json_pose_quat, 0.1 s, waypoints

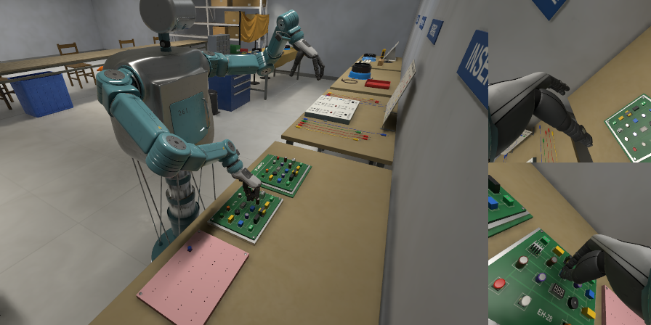R 431 -47 51, 3 0 -100, 100 -1 3, 0, tips 14 39 125, 17 50 125, 6 43 71. L 470 349 449, 0 0 -100, -100 0 0, 96, tips 15 12 123, 21 -106 124, 4 -106 125. Base. Camera 754 -714 682, -40 75 -53, 88 48 1
{"right": {"position": [0.431, -0.047, 0.051], "rotation": [0.011, 0.712, 0.702, 0.013], "gripper": 0.000, "thumb": [0.014, 0.039, 0.125], "index": [0.017, 0.050, 0.125], "middle": [0.006, 0.043, 0.071]}, "left": {"position": [0.470, 0.349, 0.449], "rotation": [0.001, -0.707, 0.707, -0.001], "gripper": 0.096, "thumb": [0.015, 0.012, 0.123], "index": [0.021, -0.106, 0.124], "middle": [0.004, -0.106, 0.125]}, "base": [0.000, 0.000, 0.000]}

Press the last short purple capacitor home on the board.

{"right": {"position": [0.405, -0.017, 0.039], "rotation": [0.011, 0.711, 0.703, 0.012], "thumb": [0.015, 0.044, 0.124], "index": [0.017, 0.048, 0.124]}, "left": {"position": [0.470, 0.350, 0.448], "rotation": [0.000, -0.707, 0.707, 0.000]}}
